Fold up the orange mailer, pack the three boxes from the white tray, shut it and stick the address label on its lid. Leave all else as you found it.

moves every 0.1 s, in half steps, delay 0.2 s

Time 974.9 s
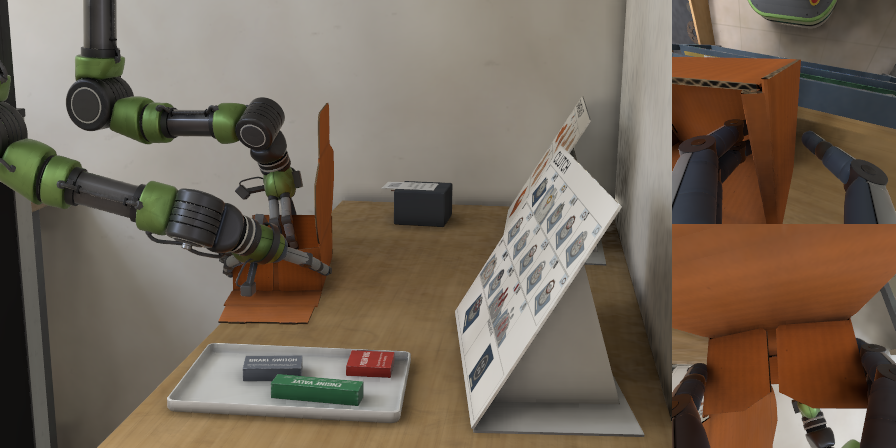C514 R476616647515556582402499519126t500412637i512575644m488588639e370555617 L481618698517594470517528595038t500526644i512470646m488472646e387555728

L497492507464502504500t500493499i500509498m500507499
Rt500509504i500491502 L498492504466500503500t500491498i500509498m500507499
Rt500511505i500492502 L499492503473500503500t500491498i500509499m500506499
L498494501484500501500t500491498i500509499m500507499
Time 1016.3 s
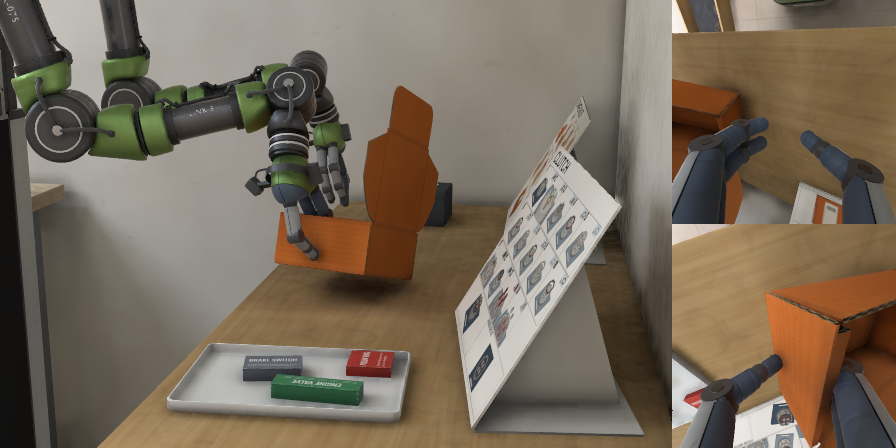C514 R494599612529596505543482589005t500490643i512512646m488514647e399551619 L504597704517589458528536589035t500527645i512475647m488474647e404555723

R513506444528562484500
R513508444528562484500 L494498502
R513506446528560484500t500504499 L496498501
R511506447526560485500t500503499i500494498m500493497 L494498502
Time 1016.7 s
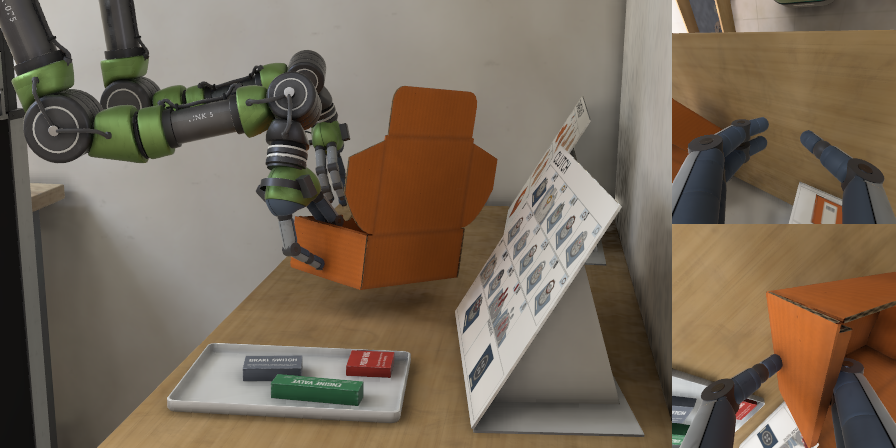C514 R497600603539592507568466565005t500490643i512512646m488514647e401551615 L503597704518589458527536589035t500527645i512475647m488474647e404555723

R512506449526560488500
R511506450527562490500t500502499i500496498m500493497 L494498502500498500500
R509504451528562491500i500499499m500493497 L496498501
R508502454526564493500t500503499m500490496 L496498501
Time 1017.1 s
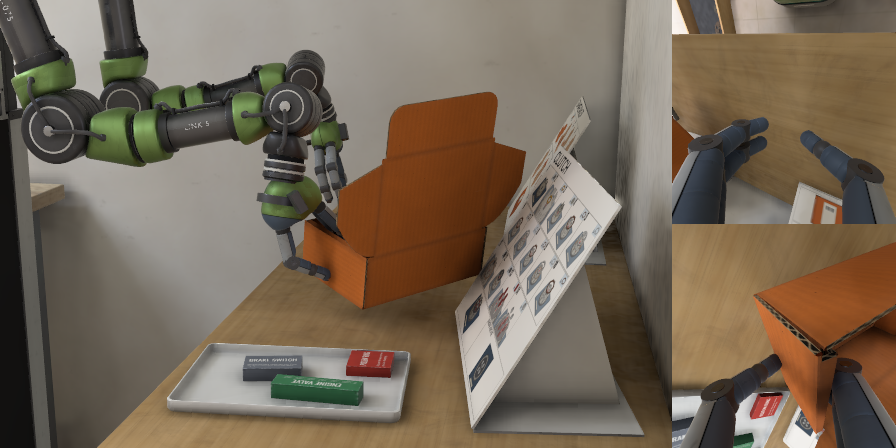C514 R499601594548587505582453532006t500489643i512510646m488516647e402551612 L502597705518589458527536589035t500527645i512475647m488474647e403555723

R507502455527564494500t500505499 L494498499
R508500457527562497500t500506498i500496499
R506502458528562499500m500496498 L496498501
R506500458530562502500i500492498m500497499 L496498501499498498500
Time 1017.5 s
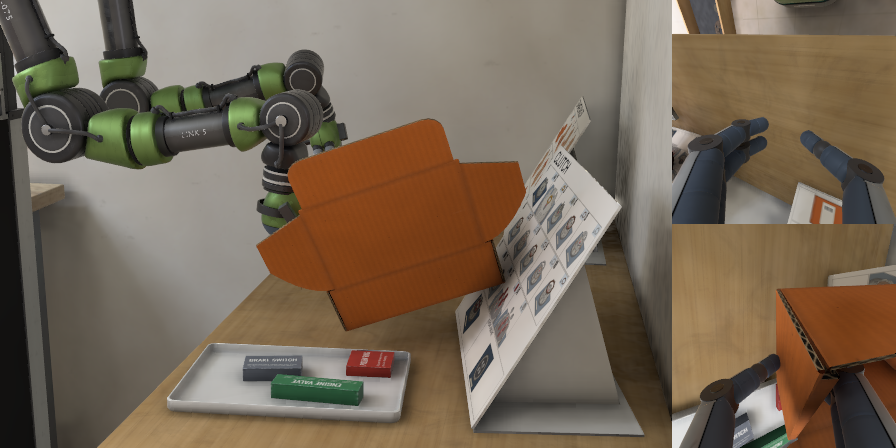C514 R502602585553585500584447488006t500489644i512513646m488511645e404549607 L502596704518589459527536589035t500527645i512475647m488474647e403555723

R504500459529562505500 L496498501
R506496458529560505500i500493497 L496498501
R503496457529560508500t500504499i500494498 L496498501500498500500
R505494456529560508500i500495498 L494498502
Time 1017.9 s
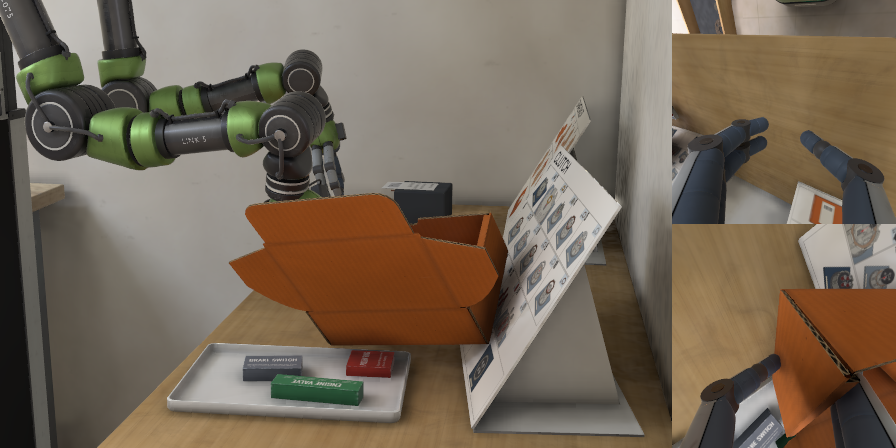C514 R503602579551586496576453455006t500489644i512512647m488511646e406548604 L502596704519589458526536589035t500527645i512475647m488474647e402555723

R504496455530560509500m500497498
R506496453530560509500t500503499i500496498 L494498502
R507496452530560509500i500496499
R508496454527560509500m500496499 L496498501
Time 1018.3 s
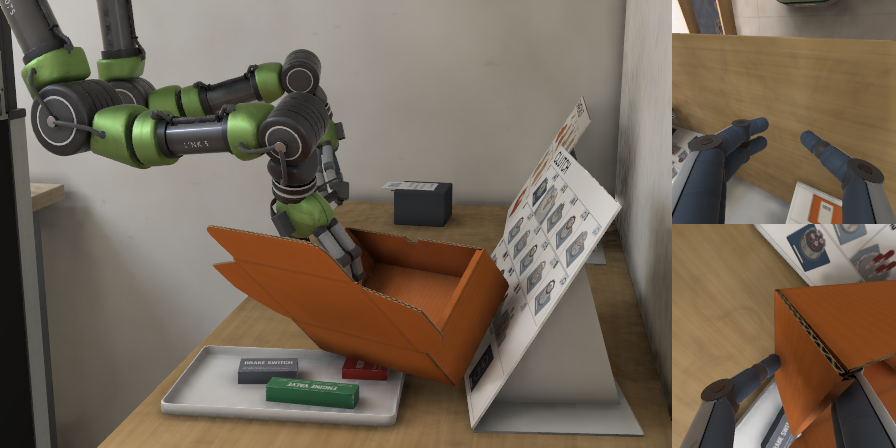C514 R504602572545589494557466425006t500489644i512512646m488512646e410546599 L501596705519589459525536590035t500527645i512475647m488474647e401555723

R510498453527562509500t500504499 L496498501500498500500
R511498455528562506500m500495499
R514498455527564504500t500505498 L494498502
R515498457525564503500t500504498
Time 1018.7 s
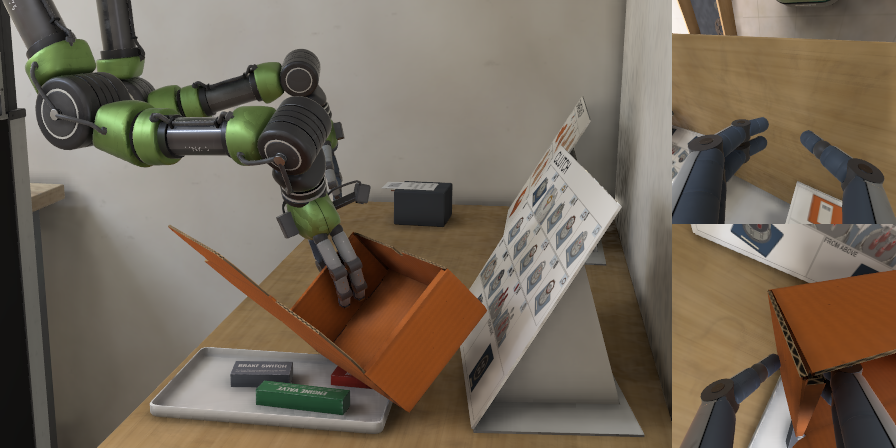C514 R506601563537593495524485404006t500489644i512511646m488513646e414542592 L501596705519589459525536590035t500527645i512475647m488474647e401555723

R516498459524560501500t500503499i500498500m500496499 L493498500
R511498469517542501500i500499500
hold
Rt500503499m500497499
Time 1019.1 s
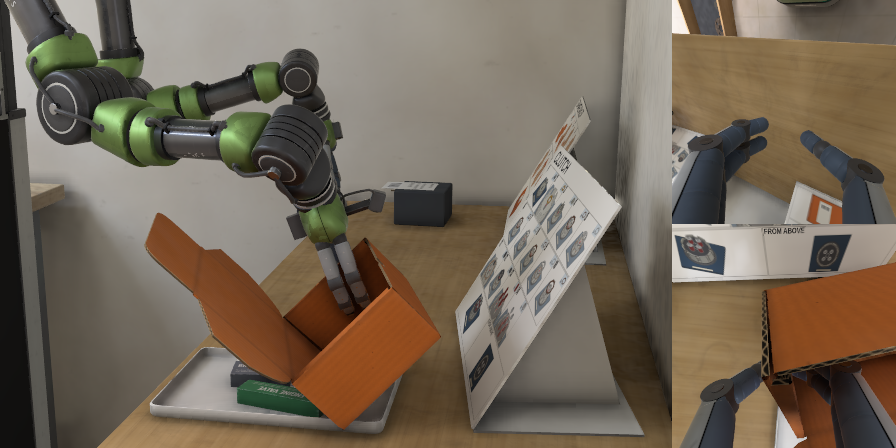C514 R508601557534594495493498400006t500488644i512510646m488512646e415540589 L500596705519589459524536590035t500527645i512475647m488474647e401555723

hold
Rt500502499i500500499m500498499
hold
hold
Rt500504499
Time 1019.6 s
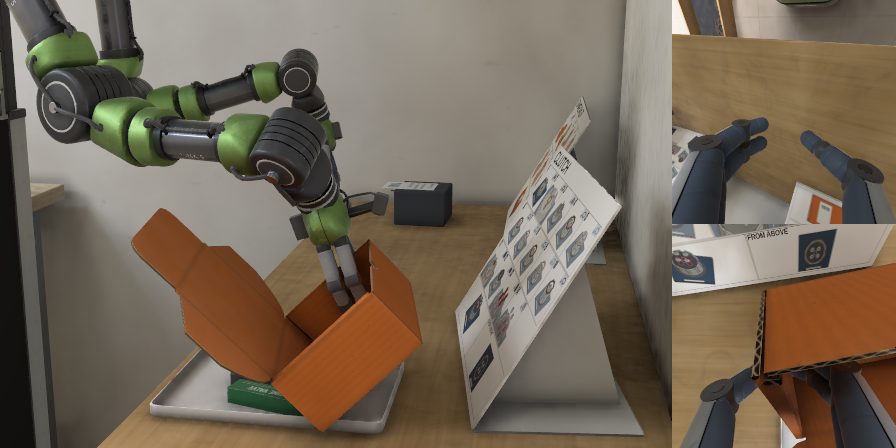C514 R509601555534594496488500401007t500487644i512511646m488512646e416540588 L500596705519589459524536590035t500527645i512475647m488474647e400555724

Rt500506498i500496499m500497499 L499498503
Rt500507498i500495499m500496499
Rt500506498
Rt500505498i500497499
Rt500504498m500497499
Rt500503499i500498499
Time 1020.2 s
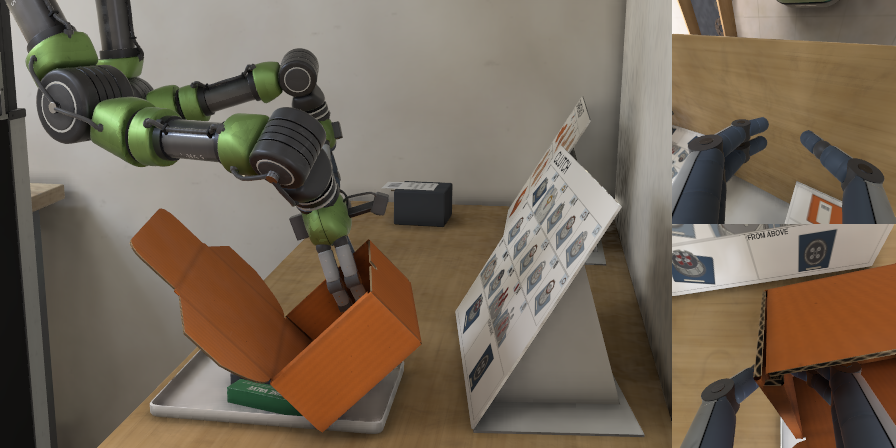C514 R509601555534594496488500401006t500488645i512510646m488512646e416540588 L500596705519589459524536590035t500527645i512475647m488474647e400555724

Ri500499499m500498499
Rt500508497i500495498m500494498
Rt500516492i500489495m500488495
Rt500521489i500484493m500484493
hold
R498496501
R498494501
R497484502
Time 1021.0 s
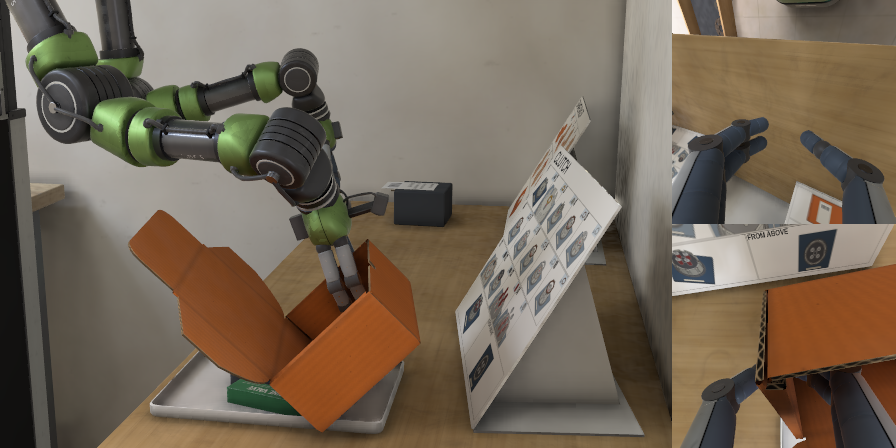C514 R509601555534594496488500401004t500490644i512509645m488512646e416540588 L500596705519589459524536590035t500527645i512475647m488474647e400555724

R495470503t500519490m500484493
R492452505
R488438508500502500500
R484430513
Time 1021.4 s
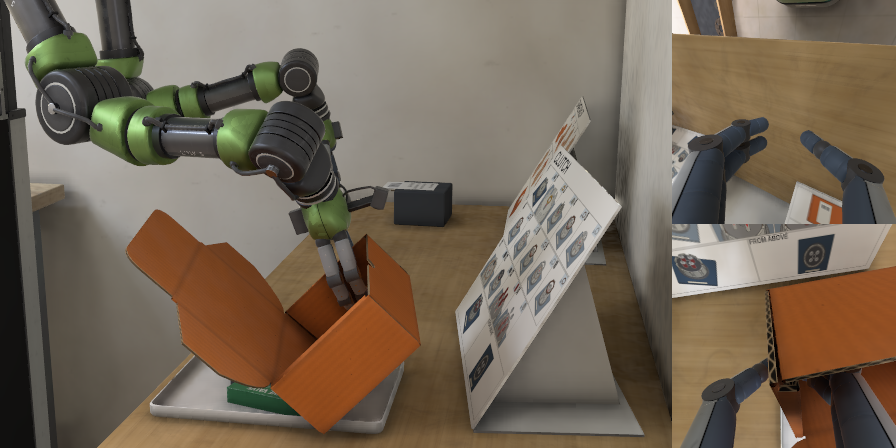C514 R508597555534594496488500401003t500490643i512510646m488512646e415540588 L500596705519589459524536590035t500527645i512475647m488474647e400555724

R480424518
R479428519
R477438520
R481454515t500516492i500482491m500482492
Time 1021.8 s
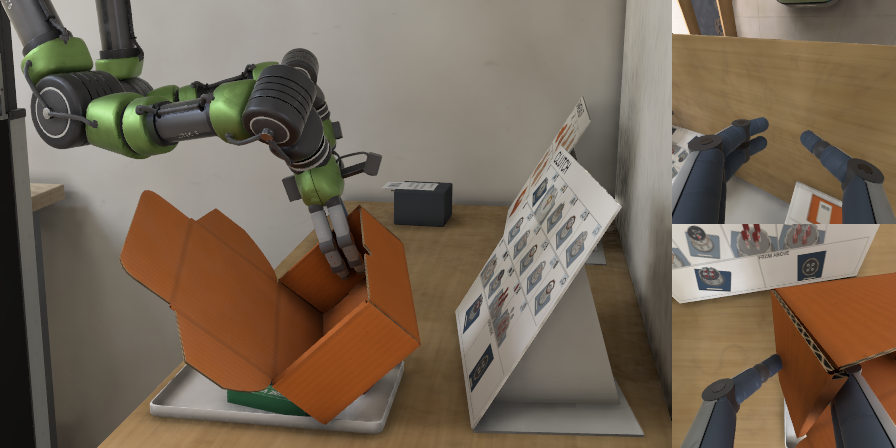C514 R506587557534594495487500401003t500491643i512511647m488512646e413542590 L500596705519589459524536590035t500527645i512475647m488474647e400555724

R488472510
hold
hold
hold
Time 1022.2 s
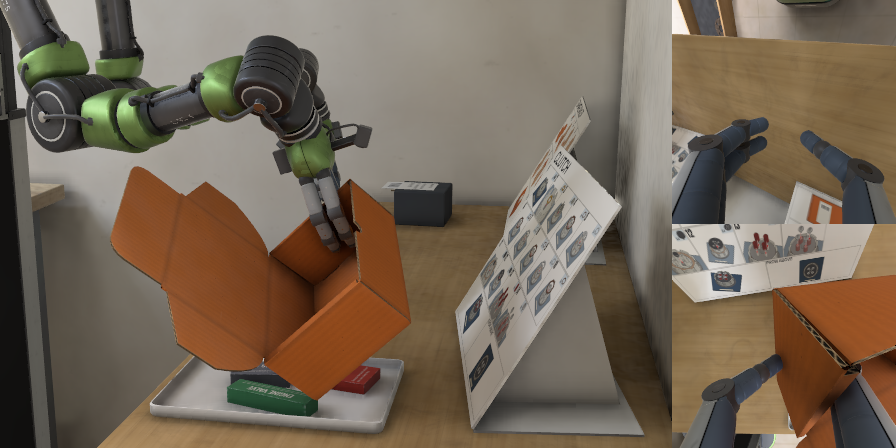C514 R504580559534594495487500401003t500491643i512511647m488512646e411543591 L500596705519589459524536590035t500527645i512475647m488474647e400555724

hold
hold
R497498502
hold
R497496502
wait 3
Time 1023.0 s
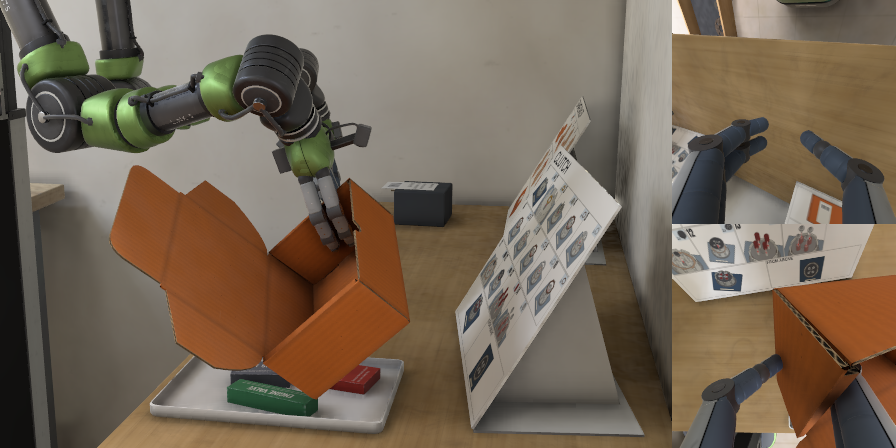C514 R503580560534594496487500401003t500491643i512511647m488512646e411543591 L500596705519589459524536590035t500527645i512475647m488474647e400555724

R486500516486494500500
R476504530473488499500
R465506545461480499500
R461506549457476497500t500515493i500481491m500482491
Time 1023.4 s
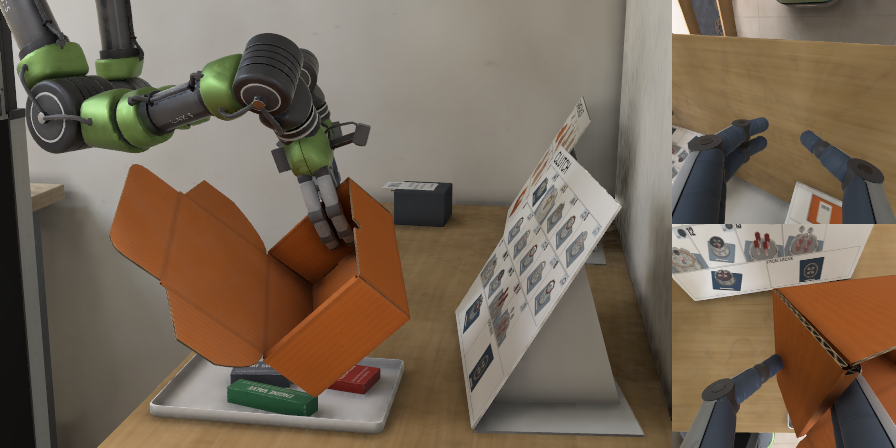C514 R502580561534594491489494401003t500491643i512511647m488512646e409545594 L500596705519589459524536590035t500527645i512475647m488474647e400555724

R460506552457472497500
R459508555460470497500
R459510555464466500500
R460512557468464502500
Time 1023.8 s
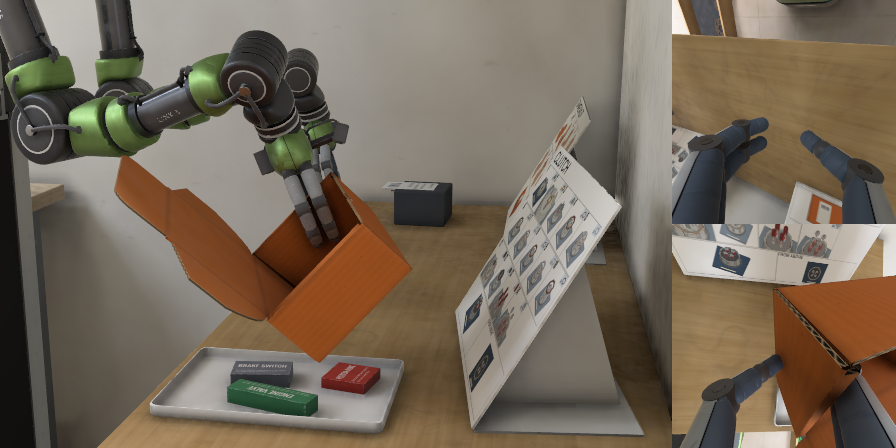C514 R496582569539589475504471404003t500491643i512511647m488512646e400550603 L500596705519589459524536590035t500527645i512475647m488474647e400555724

R460512557471460502500
R460512557471460502500
R460512557471460502500
R461514554472460504500
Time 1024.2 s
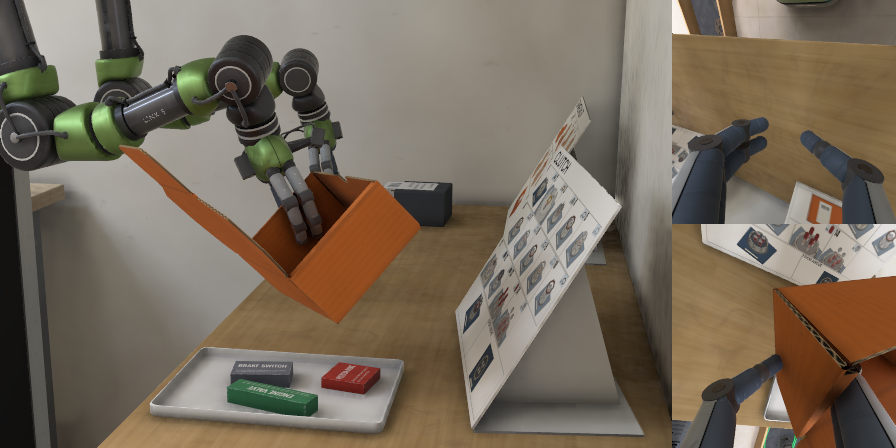C514 R490584578545584468524455414003t500491643i512511647m488512646e391553609 L500596705519589459524536590035t500527645i512475647m488474647e400555724

R464514554472460504500
R464514552472460504500
R467512552471458502500
R468514550472458501500
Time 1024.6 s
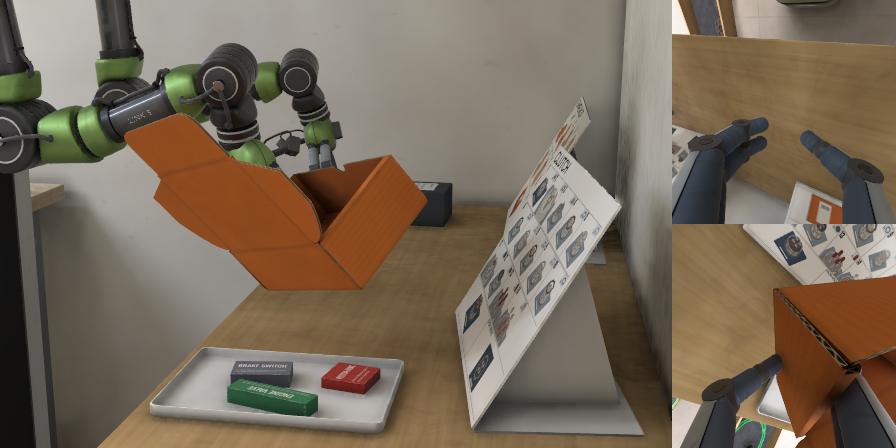C514 R485586586550580466541444428003t500491643i512511647m488512646e385554613 L500596705519589459524536590035t500527645i512475647m488474647e400555724

R471514550472458501500
R473514546475458502500
R476514544475458502500t500514494i500481490m500481490
R481514541477456501500
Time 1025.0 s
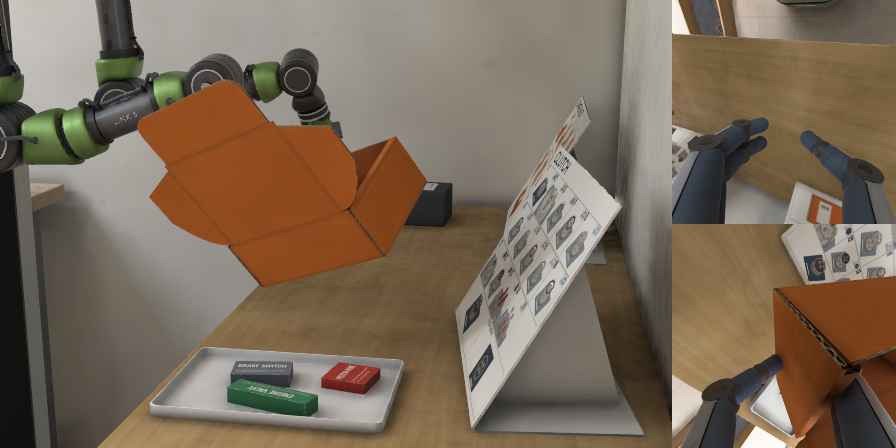C514 R480588595558575467558434452003t500491643i512511647m488512646e374555616 L500596705519589459524536590035t500527645i512475647m488474647e401555723

R486514538478456500500
R492514532479454501500
R497512528481454503500
R501512523482454505500
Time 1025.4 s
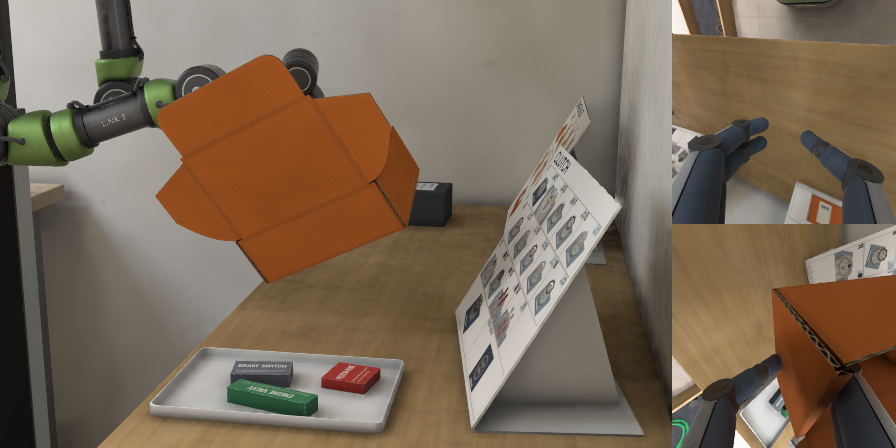C514 R477591602565571474567430477003t500491643i512511646m488512646e368555616 L500596705519589459524536590035t500527645i512475647m488474647e401555723

R506510520483454506500
R508510516484454508500
R510508512483456511500
R510508512482456512500
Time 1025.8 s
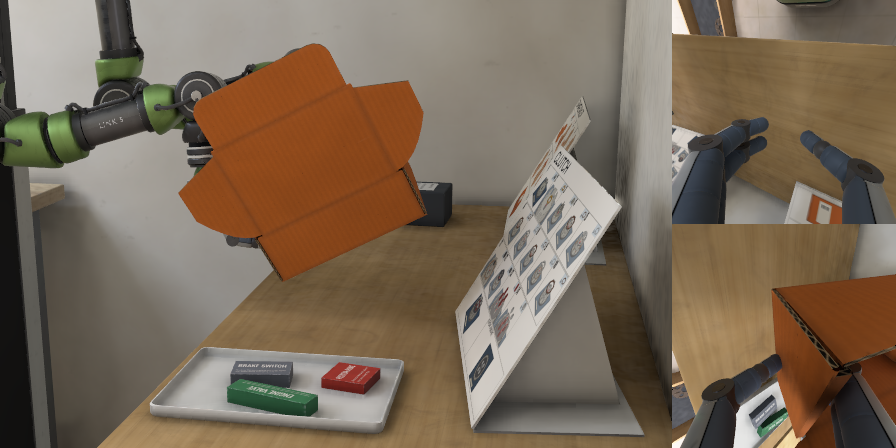C514 R479593606568571484573431503003t500491643i512511646m488512646e368555616 L500596705519589459524536590035t500527645i512475647m488474647e401555723

R512506511480456513500
R514506510479456511500
R514508510479458511500
R515508509480458510500
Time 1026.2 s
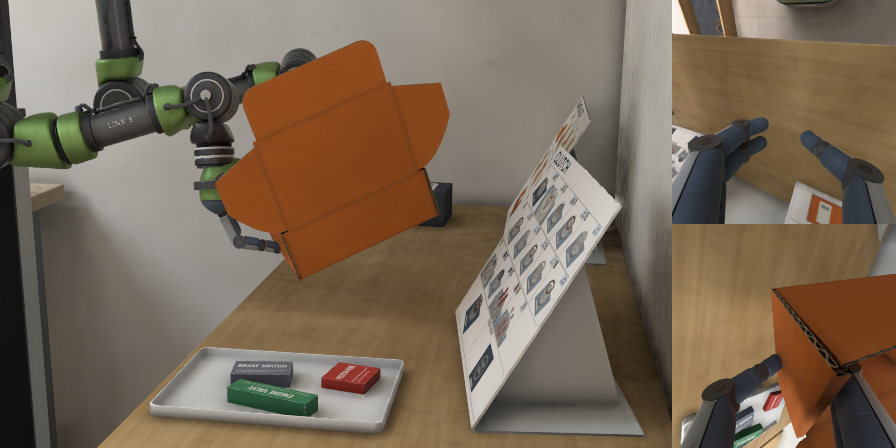C514 R481595608566575494573439529003t500491643i512511646m488512646e372555616 L500596705519589459524536590035t500527645i512475647m488474647e401555723

R515508509480456510500
R515508509479456509500
R517510511479456509500
R518512512480456506500
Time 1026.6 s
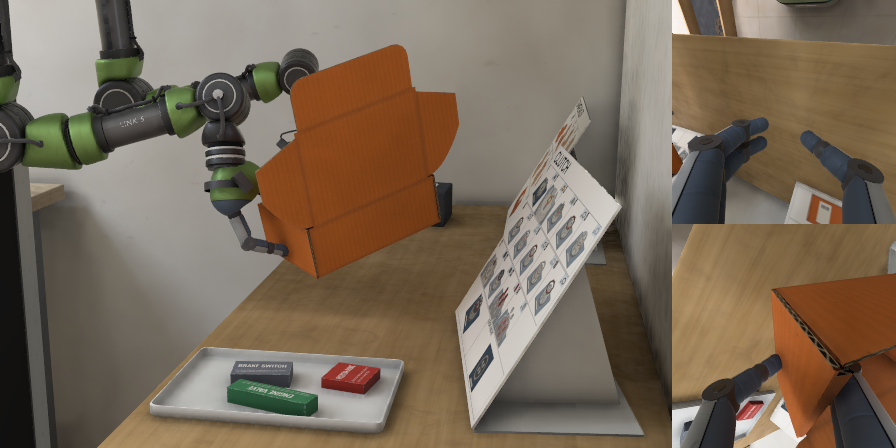C514 R484596609561579501566448554003t500491643i512511646m488512646e375555616 L500596705519589459524536590035t500527645i512475647m488474647e401555723

R518514512482454505500
R518516512484454505500
R520520513486454504500
R523528516486454504500
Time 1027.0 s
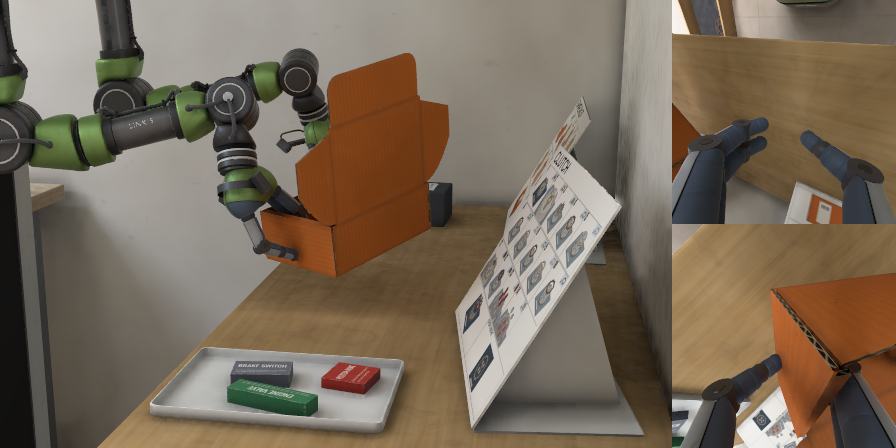C514 R487599612557582507551457574003t500491643i512511646m488512646e378555616 L500596705519589459524536590035t500527645i512475647m488474647e401555723

R524536518485452503500
R525544520485454503500
R525546520487456502500
R524542518488460500500
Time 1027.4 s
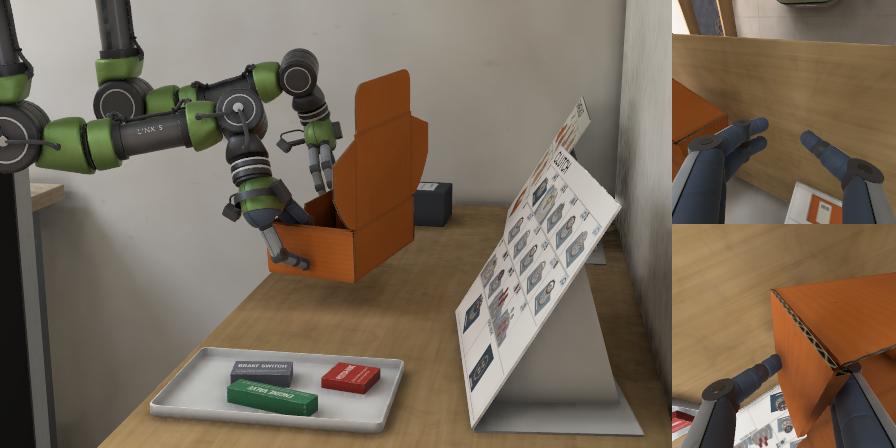C514 R491605615552584515530465589003t500491643i512511646m488512646e381555617 L500596705519589459524536590035t500527645i512475647m488474647e401555723

R515528512493472500500
R507514507
hold
hold
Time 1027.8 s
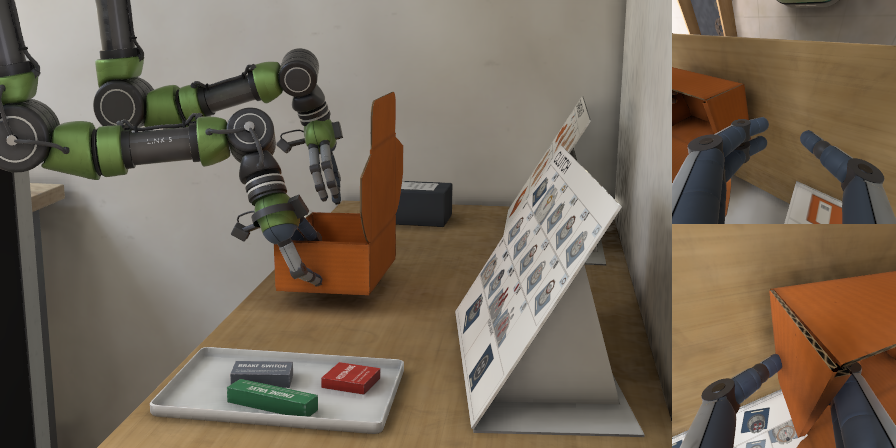C514 R494611617548586520514471595003t500491643i512510646m488512646e384555617 L500596705519589459524536590035t500527645i512475647m488474647e401555724

hold
R497510499501500502500
R497522499t500514495i500481490m500480490
R499528498501500504500
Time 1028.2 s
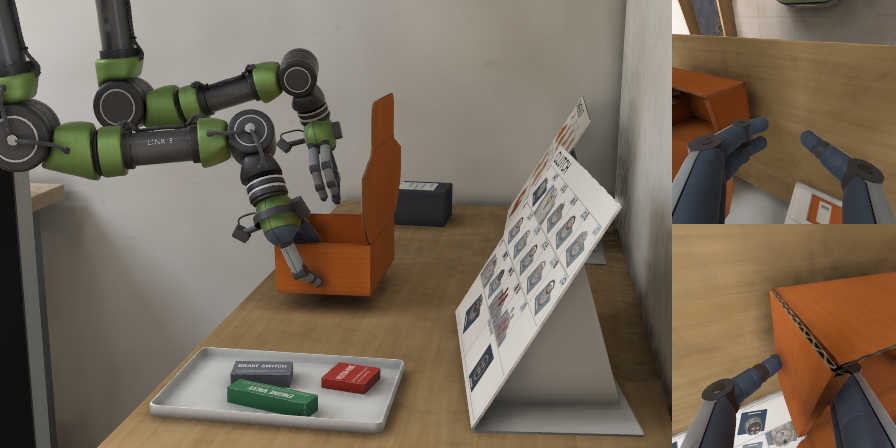C514 R494611617548586520513471595003t500491643i512510646m488512646e384555617 L500596705519589459524536590035t500527645i512475647m488474647e400555724

R498528501
R498522501501500504500
R498518501
R497510499
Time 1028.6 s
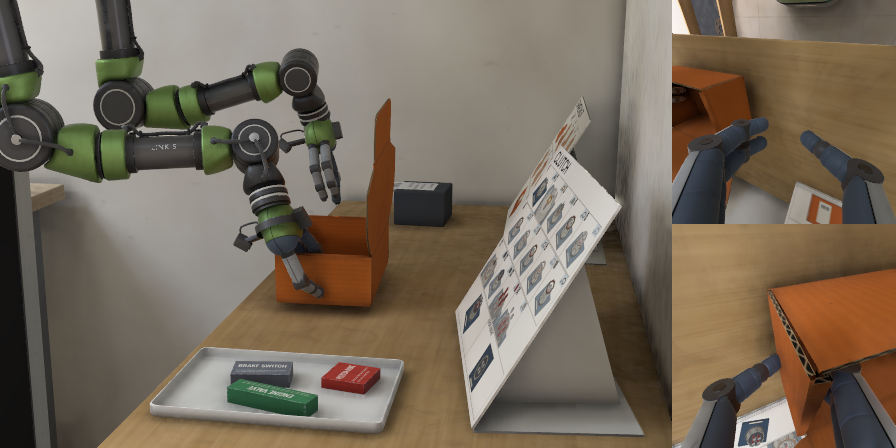C514 R494615617546587520514471595003t500490644i512510646m488512646e385554617 L500596705519589459524536590035t500527645i512475647m488474647e401555723

hold
R497500499
hold
hold
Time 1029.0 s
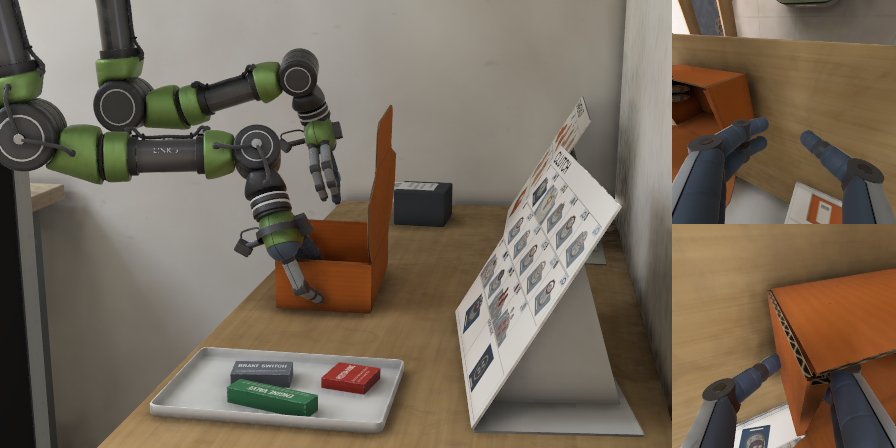C514 R494617617545587520514471595003t500490644i512510646m488511646e386554617 L500596705519589459524536590035t500527645i512475647m488474647e401555724

R498498501491500501500t500508497i500491496m500490496
R499498503483500504500t500499500i500499500m500499500
R499498503483500504500t500498500i500501500m500501500
Rt500497500i500503500m500502500
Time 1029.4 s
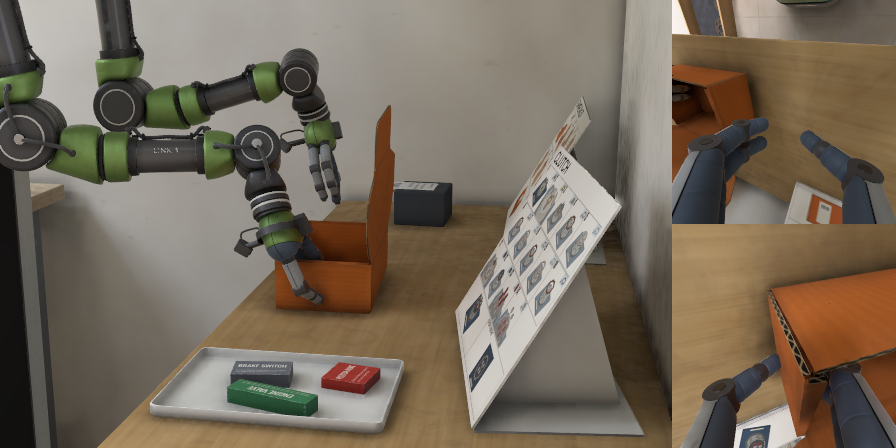C514 R494618617544588518514473595004t500490644i512510646m488512646e386554617 L500596705519589459524536590035t500527645i512475647m488474647e401555724

R497494499t500497500i500504500m500504500
R496486498t500492501i500509500m500508500 L496498501
R485464495t500483501i500517500m500516500
R471440492t500476501i500522500m500523500
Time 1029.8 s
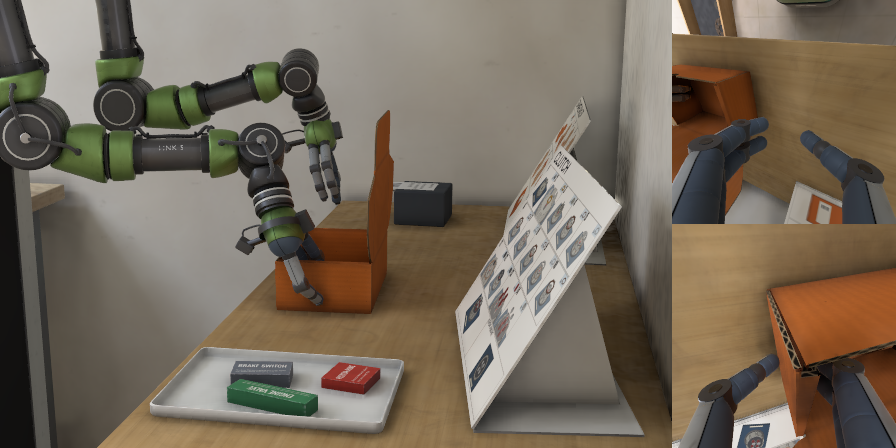C514 R494617617543589513514479597014t500485645i512515646m488516647e387554618 L500596705519589459524536590035t500527645i512475647m488474647e400555724

R459416488t500474500i500525500m500525500
R455406479t500482500i500519500
R475428443498504504500 L498498501
R500458400497508509500 L498500501
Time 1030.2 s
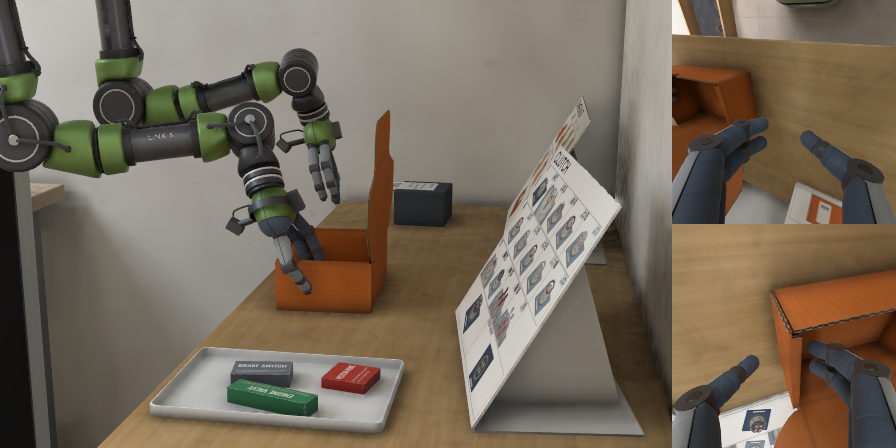C514 R490607616543589513515479597060t500460646i512537647m488539647e383555617 L500596705519589459524536590035t500527645i512475647m488474647e400555724

R524486368497512514500 L498500501500502500500
R536498353496512517500t500499500 L500500500
R537502352496512517500
R535500351495512518500
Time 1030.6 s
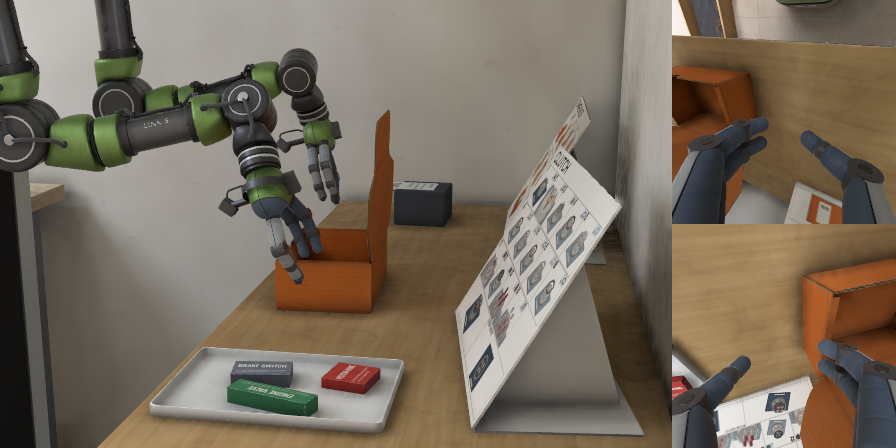C514 R490600600539592510520481596073t500454646i512545647m488545647e384554616 L499596705519589459525536590035t500527645i512475647m488474647e400555724

R533500352494512516500
R532498351494512516500
R532500351494512516500 L497498502
R533498352495512515500
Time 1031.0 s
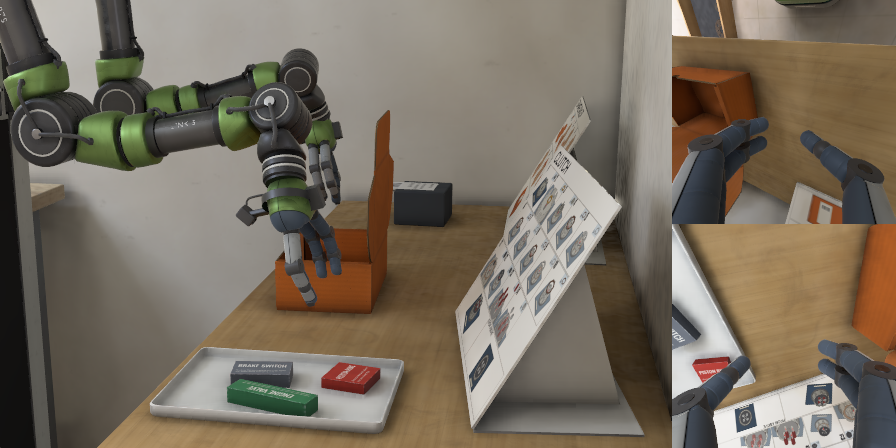C514 R496601575530595506528486595074t500454646i512545647m488545647e398551611 L500596705519589459525536590035t500527645i512475647m488474647e400555724

R533498359495510515500
R528498374494510513500
R517498415
R506496458
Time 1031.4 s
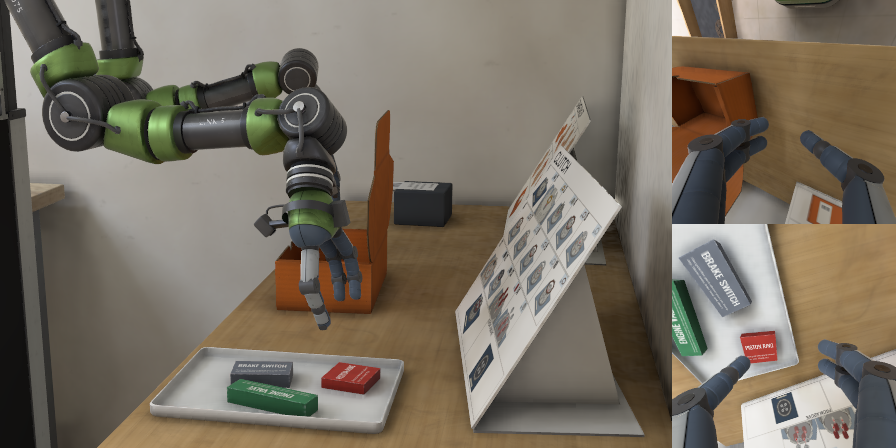C514 R503601548521598502535491593074t500454646i512545647m488545647e417542598 L500596705519589459525536590035t500527645i512475647m488474647e400555724

R500496488
hold
hold
R499498503500500500500
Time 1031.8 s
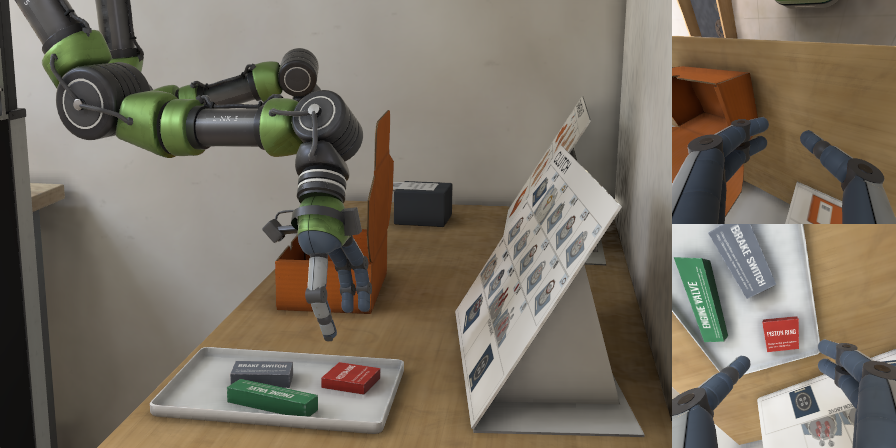C514 R503601543519598500537493593074t500454646i512545647m488545647e420539595 L500596705519589459525536590035t500527645i512475647m488474647e400555724

R503514501t500499500i500501500m500501500
R506540498500504500500
R509564496
R509574496500504500500
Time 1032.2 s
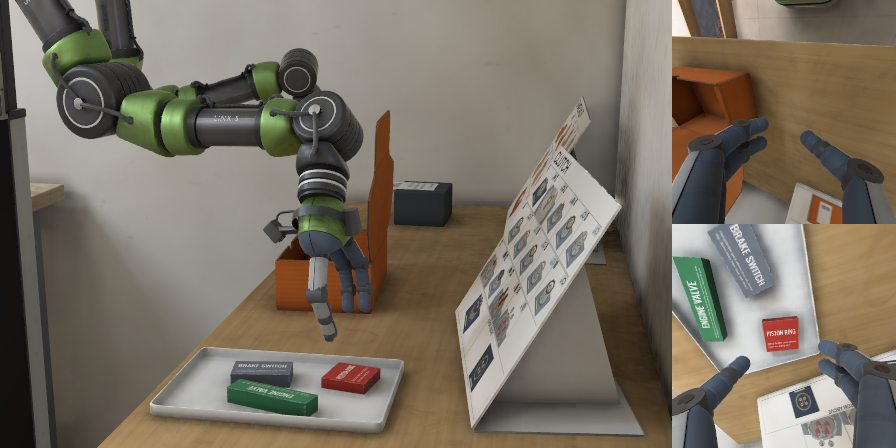C514 R504602543519598500537493593074t500454646i512545647m488545647e421539595 L500596705519589459525536590035t500527645i512475647m488474647e400555724

R508572497
R506568498
R503554501
hold
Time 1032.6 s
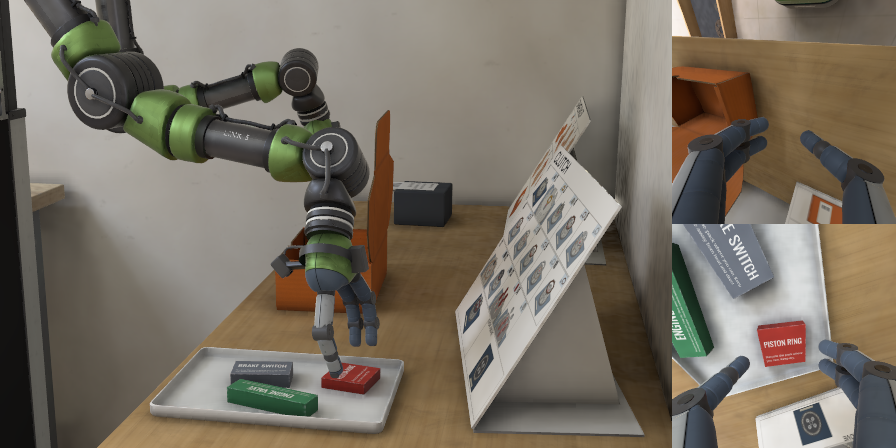C514 R506616542519598500539493592075t500453646i512546647m488546647e427535592 L500596705519589459525536590035t500527645i512475647m488474647e400555724

hold
R497502502
hold
hold
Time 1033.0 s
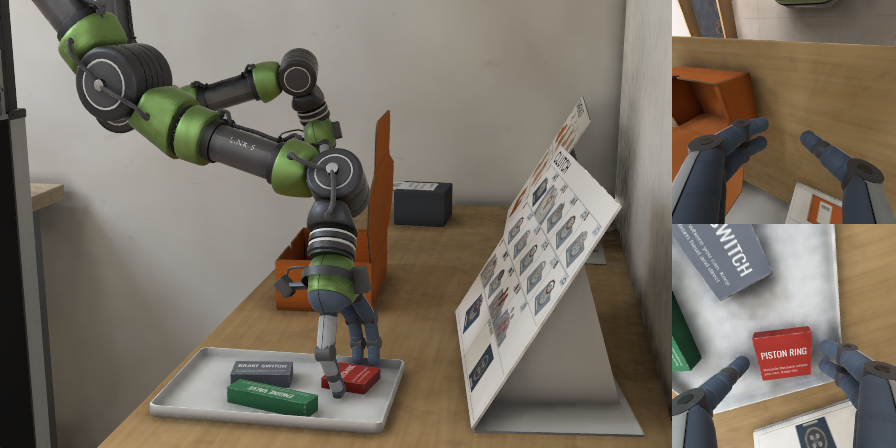C514 R506619542519598499539493592075t500453645i512546647m488546647e429533591 L500596706519589459525536590035t500527645i512475647m488474647e400555724

Rt500504500i500496500m500496500
Rt500505500i500495500m500495500
Rt500505500
Rt500505500i500495500m500495500
Rt500505500i500495500m500495500
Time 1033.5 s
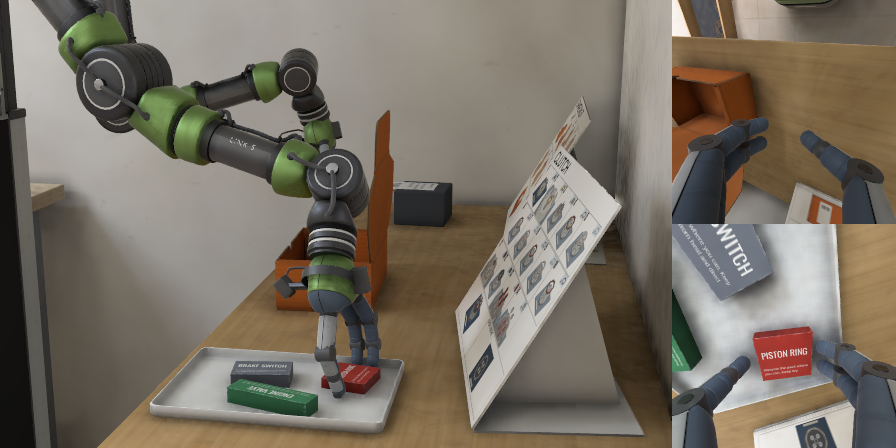C514 R506620542519598499539494592070t500455645i512542647m488542647e429533591 L500596705519589459525536590035t500527645i512475647m488474647e400555724

Rt500505500i500495500m500495500
Rt500505500i500495500m500495500
Rt500505500i500495500m500495500
Rt500505500i500495500m500495500
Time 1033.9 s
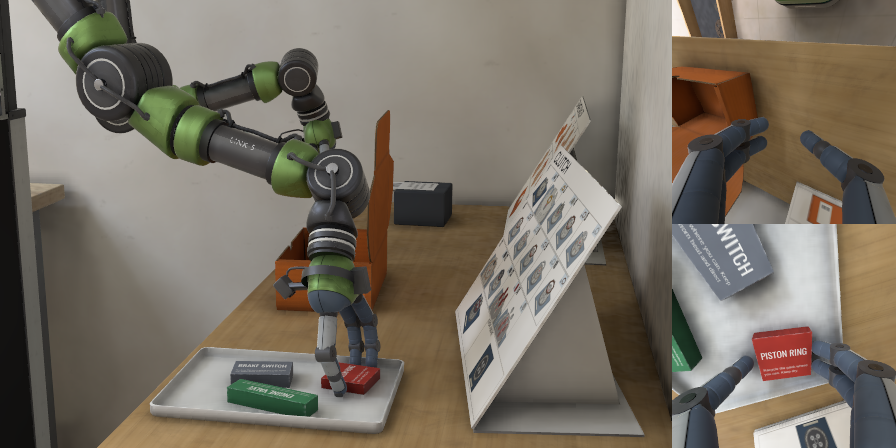C514 R506620542519598499539494592061t500459645i512537647m488537647e429533591 L500596705519589459525536590035t500527645i512475647m488474647e400555724

Rt500505500i500495500m500495500
Rt500500501i500495500m500495500
Rt500503500i500498500m500498500
Rt500507499i500497499m500497499
Rt500511499i500495499m500495499
hold
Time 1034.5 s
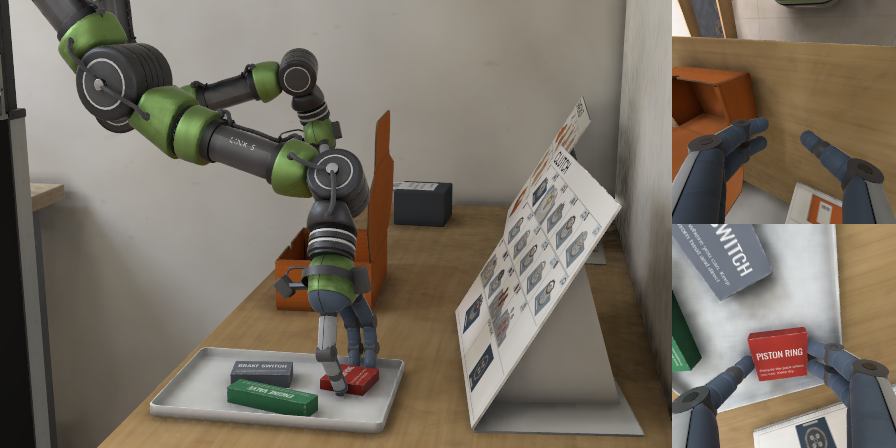C514 R506620542519598499539493592055t500460645i512532647m488532647e429533591 L500596706519589459525536590035t500527645i512475647m488474647e400555724

Rt500510499i500493499m500493499
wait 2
R497492502
R497484502
R497466502
R497450509
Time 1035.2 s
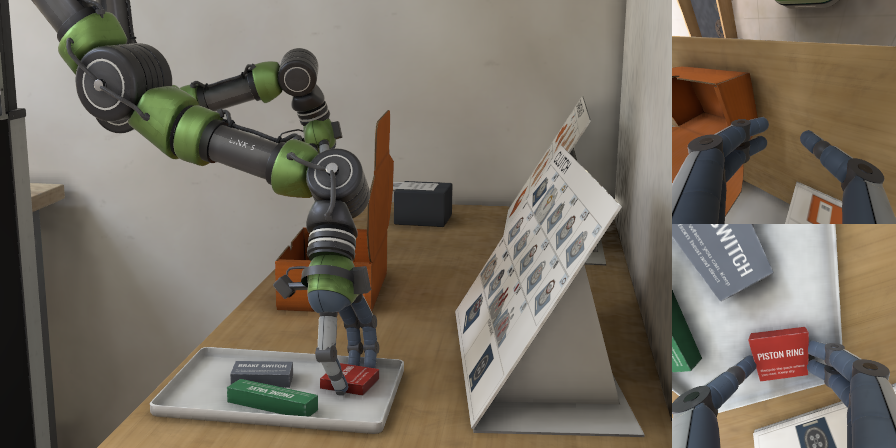C514 R506619542519598499539493592053t500462645i512533647m488533647e429533591 L500596705519589459525536590035t500527645i512475647m488474647e400555724

R487434549494504502500
R479426597488506503500
R472428637486504504500
R471432654486498504500
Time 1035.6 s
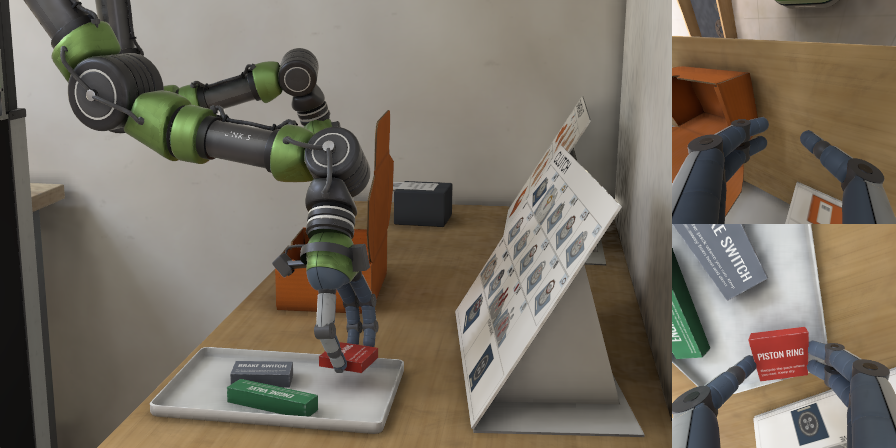C514 R505610548518598497540496591053t500462645i512533647m488533647e422539597 L500596705519589459525536590035t500527645i512475647m488474647e400555724

R474442662492494505500
R478450664494490506500
R481460665499488506500
R486468666503486505500
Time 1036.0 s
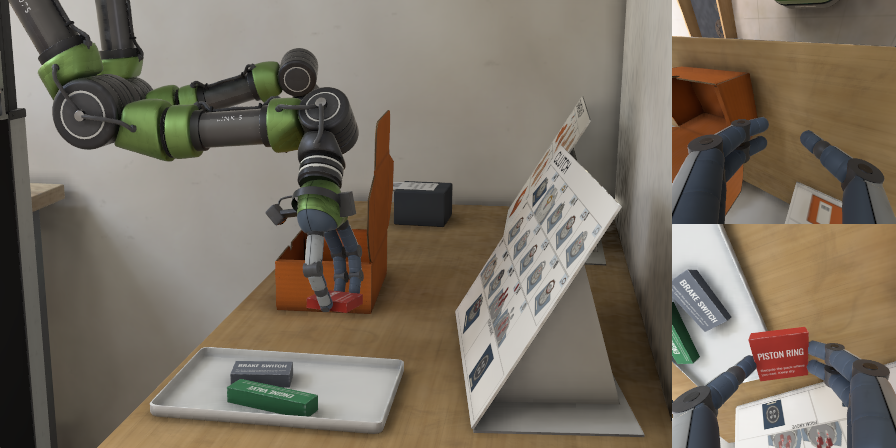C514 R501600574516598490538503592053t500462645i512533647m488533647e413546609 L500596706519589459525536590035t500527645i512475647m488474647e400555724

R492474667505486504500
R500478669507486503500
R510482670507486500500
R519486669507486496500
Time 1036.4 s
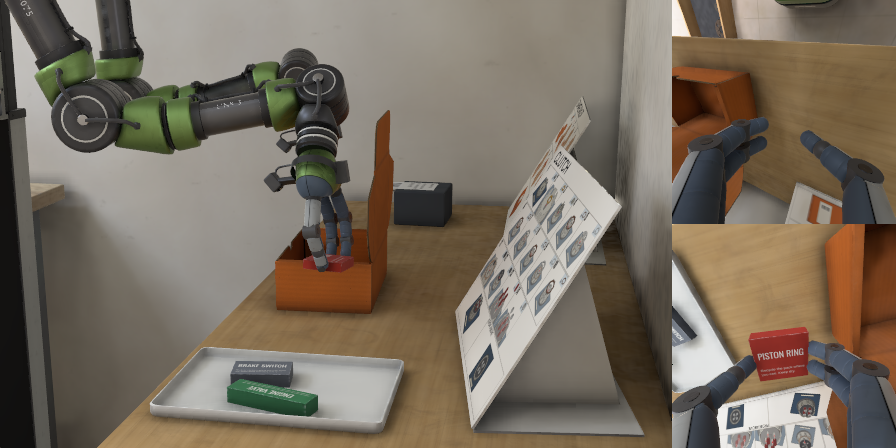C514 R500595601514599493531502595053t500462645i512533647m488533647e411547618 L500596705519589459525536590035t500527645i512475647m488474647e400555724

R527488666508484495500
R531492666508482495500
R535494664511482495500
R536500655511482498500
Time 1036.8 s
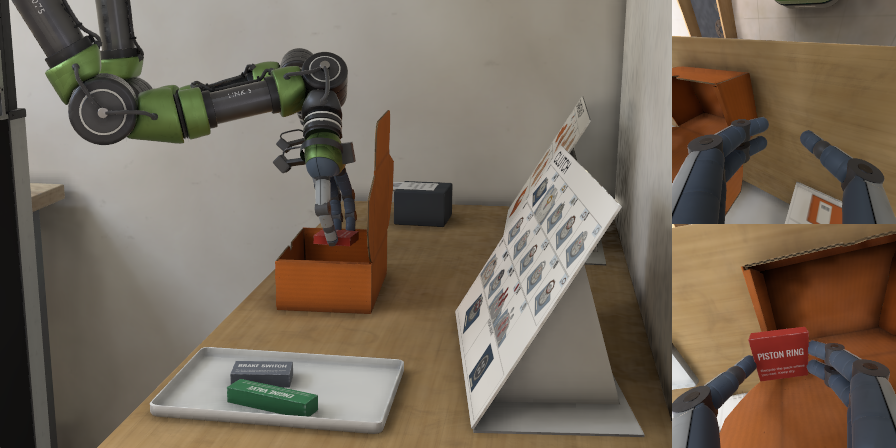C514 R504593629517599498523498597053t500462645i512533647m488533647e414545627 L500596706519589459525536590035t500527645i512475647m488474647e400555724

R527526611509488499500
R518556560
R509580521
R506588501
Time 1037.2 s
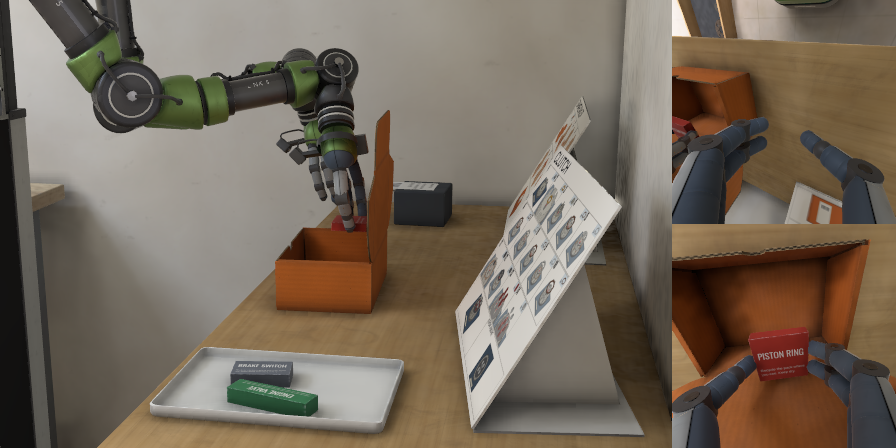C514 R509597650518598503515494599053t500462645i512533647m488533647e421540635 L500596706519589459525536590035t500527645i512475647m488474647e400555724

R506584498
R504580499
R503572501
R503562501
